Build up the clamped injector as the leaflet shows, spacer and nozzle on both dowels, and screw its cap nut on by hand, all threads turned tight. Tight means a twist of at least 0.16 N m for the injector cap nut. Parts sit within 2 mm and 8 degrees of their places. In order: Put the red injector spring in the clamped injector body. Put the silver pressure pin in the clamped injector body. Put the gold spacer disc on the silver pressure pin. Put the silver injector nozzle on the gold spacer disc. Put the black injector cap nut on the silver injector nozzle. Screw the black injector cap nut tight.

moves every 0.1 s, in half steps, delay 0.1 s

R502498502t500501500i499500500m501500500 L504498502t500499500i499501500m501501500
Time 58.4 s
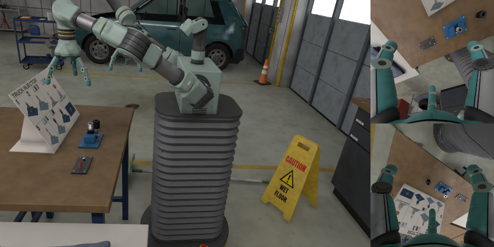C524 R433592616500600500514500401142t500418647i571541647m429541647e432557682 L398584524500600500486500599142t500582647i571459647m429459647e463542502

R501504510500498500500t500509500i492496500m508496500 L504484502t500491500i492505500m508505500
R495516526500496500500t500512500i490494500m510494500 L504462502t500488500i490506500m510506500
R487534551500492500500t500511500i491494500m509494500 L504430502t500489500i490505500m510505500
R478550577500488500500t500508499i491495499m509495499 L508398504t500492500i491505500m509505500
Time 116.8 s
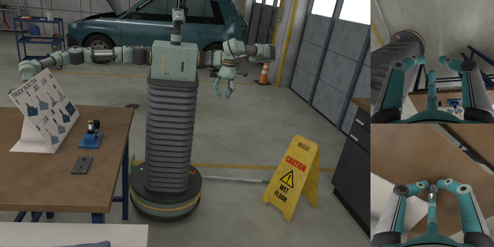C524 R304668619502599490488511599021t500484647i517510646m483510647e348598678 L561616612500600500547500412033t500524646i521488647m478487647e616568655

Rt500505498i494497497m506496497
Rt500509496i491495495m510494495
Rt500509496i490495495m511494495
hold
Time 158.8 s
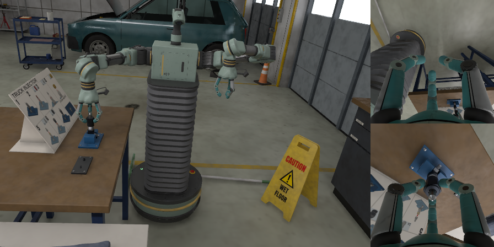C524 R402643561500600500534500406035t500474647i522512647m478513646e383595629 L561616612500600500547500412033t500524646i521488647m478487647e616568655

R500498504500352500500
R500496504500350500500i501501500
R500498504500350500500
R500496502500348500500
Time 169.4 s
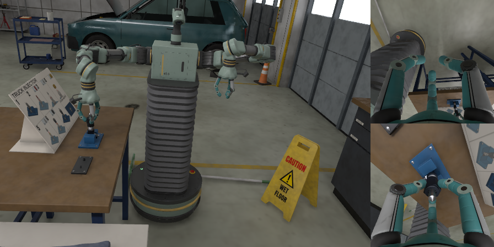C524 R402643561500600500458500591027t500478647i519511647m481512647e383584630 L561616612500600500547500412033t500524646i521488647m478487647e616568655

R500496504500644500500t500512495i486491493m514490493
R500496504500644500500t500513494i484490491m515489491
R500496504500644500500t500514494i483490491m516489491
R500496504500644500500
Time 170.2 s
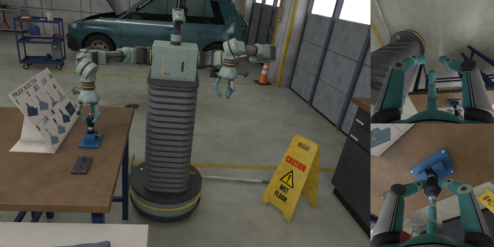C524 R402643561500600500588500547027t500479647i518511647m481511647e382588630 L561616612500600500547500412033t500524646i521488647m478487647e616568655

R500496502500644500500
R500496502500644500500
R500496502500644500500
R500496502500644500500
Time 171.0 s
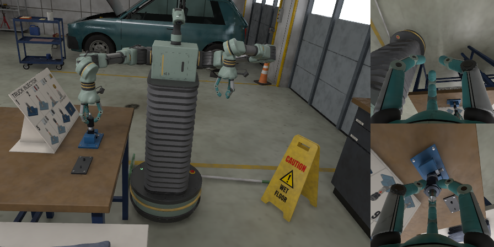C524 R402643561500600501551500414027t500479647i519511647m481511646e383593629 L561616612500600500547500412033t500524646i521488647m478487647e616568655

R500496502498562500500
Ri482492491m514487492
hold
R500494502500504500500i480494491m512486492
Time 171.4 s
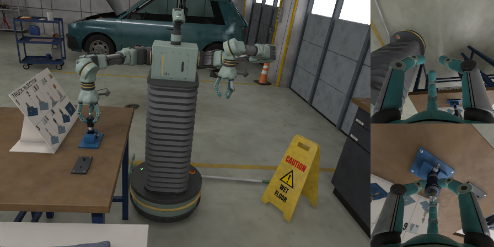C524 R402643561500600500510500400027t500479647i520509647m483513646e383595629 L561616612500600500547500412033t500524646i521488647m478487647e616568655

hold
hold
R500496504500498500500t500510495i485495493m510491494
R500496504500496500500t500504498i495498498m503496498
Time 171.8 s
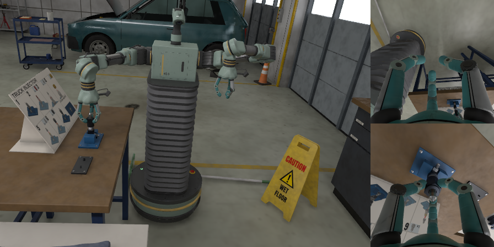C524 R402643561500600500508500400027t500479647i520509647m483512646e383595629 L561616612500600500547500412033t500524646i521488647m478487647e616568655

R500496504500486500500t500499500i501500500m499500500
R500498504500472500500t500498500i502501500m498501500
R500498502500434500500t500497500i503501500m497502500
R500498502500396500500t500496500i503502500m497502500
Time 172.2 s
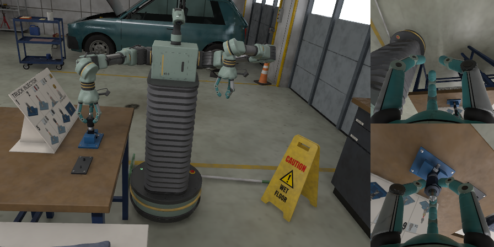C524 R402643561500600500515500401031t500477647i522510647m481513647e383595629 L561616612500600500547500412033t500524646i521488647m478487647e616568655

R502498502500366500500t500495500i504503500m495502500
R500498504500352500500i502503500
R500498504500348500500m497500500
R500498504500346500500
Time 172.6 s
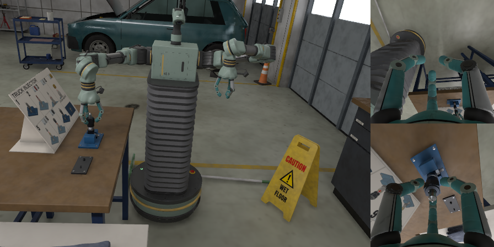C524 R402643561500600501568500427040t500472647i525513647m477515647e383592629 L561616612500600500547500412033t500524646i521488647m478487647e616568655

R500498504500344500500m499499500
R500496502500344500500e508490496
R500496502500344500500i500501500
R500496502500352498500
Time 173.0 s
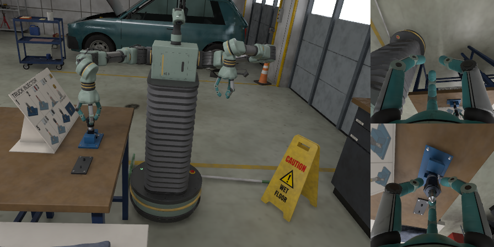C524 R402643561500600500600500500041t500471647i525514647m475514647e383589629 L561616612500600500547500412033t500524646i521488647m478487647e616568655

R500498502500390500500
R500498504500434500500
hold
hold
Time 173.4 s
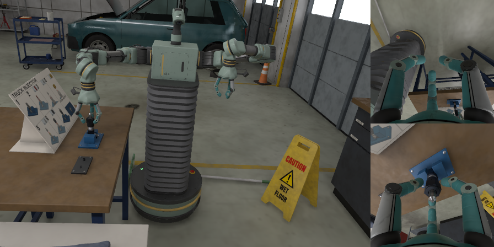C524 R402643561500600500582500558042t500471647i525514647m475514647e383588629 L561616612500600500547500412033t500524646i521488647m478487647e616568655

hold
hold
R500496502500502500500t500505500i495497500m504498500
R500496502500506500500m504497500
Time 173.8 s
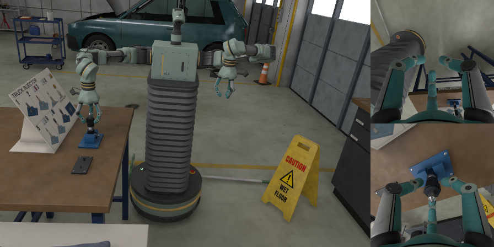C524 R402643562499600500577500564042t500471647i525515647m475514647e383588630 L561616612500600500547500412033t500524646i521488647m478487647e616568655

R500496502500510500500t500506500i494497500m504497500
R500498502498520500500t500506500i494497500m505497500
R500498504498552500500t500505500i494497500m505497500
R500498504498586500500t500503499i496498498m504498499
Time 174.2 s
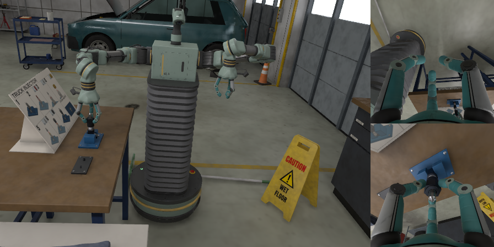C524 R402643561499600500581500559030t500478647i520511648m480512647e383588629 L561616612500600500547500412033t500524646i521488647m478487647e616568655

R500500504500614500500t500507496i489495494m509493495
R500500504500628498500t500513493i482493490m514488491
R500498502500634500500t500515493i480496491m514483491
R500496500500634500500i479501492m511479491
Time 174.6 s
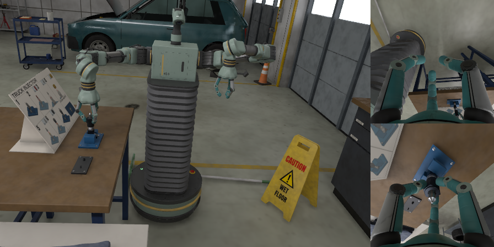C524 R402643562500600500600500506029t500479646i521503646m484519646e382590630 L561616612500600500547500412033t500524646i521488647m478487647e616568655

R500496500500612500500t500512495i479505493m509476491
R500496498500586500500i478508493m508474491
R500498502500484500500i478510493m507473491
Ri478506492m512479490
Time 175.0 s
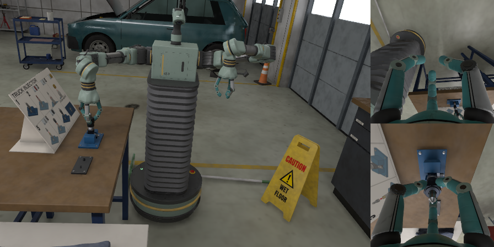C524 R402643562500600500588500452026t500479646i519508646m481512646e382592629 L561616612500600500547500412033t500524646i521488647m478487647e616568655

Ri480500492m512483491
Ri484496493m514486492
Ri487493494m516488492
Rt500508497i491495496m512492495
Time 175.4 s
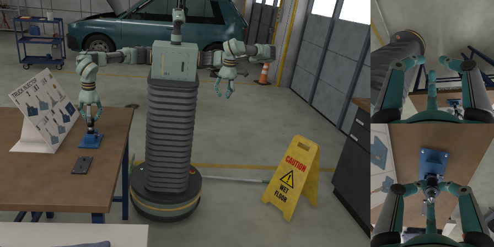C524 R402643562500600501596500471027t500479646i514514645m478508646e382591630 L561616612500600500547500412033t500524646i521488647m478487647e616568655

Rt500502499i497498499m504498499
R500496502t500499500i501501500m499500500
R498492502t500498500i502501500m498501500
R498488502t500497500i503502500m497501500
R500476502t500496500i504503500m496502500
R500464504t500491500i511504500m495505500
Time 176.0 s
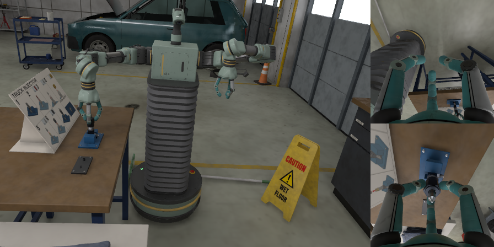C524 R402643562500600501596500471032t500477646i517515646m476509647e382590630 L561616612500600500547500412033t500524646i521488647m478487647e616568655

R502450504i510502500m496506500
R502436508i508500500m498505500
R507416520
R512402535
